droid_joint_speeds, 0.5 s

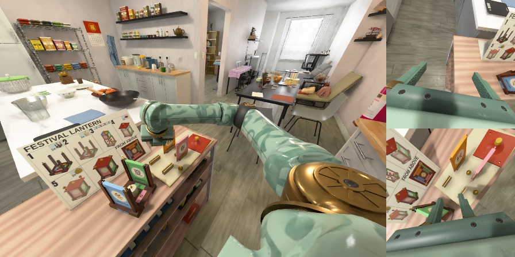R joints 90 50 -78 114 95 -113 -49, 544 -259 223, 47 -17 -87, -53 -84 -12, 36. L joints 29 80 -4 133 94 -94 -107, 466 372 293, 67 -1 -74, 0 -100 1, 110. Torso joints 316. Base. Head -45 33. Camera 138 -63 572, 59 -59 -54, -71 -71 0

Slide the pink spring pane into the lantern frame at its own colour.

[0.05, 0.09, -0.07, -0.31, 0.20, -0.13, 0.38, 0.67, 0.00, 0.00, 0.00, 0.00, 0.00, 0.00, 0.00, 0.00, 0.000, 0.000, 0.000, 0.000, 0.00, 0.00]
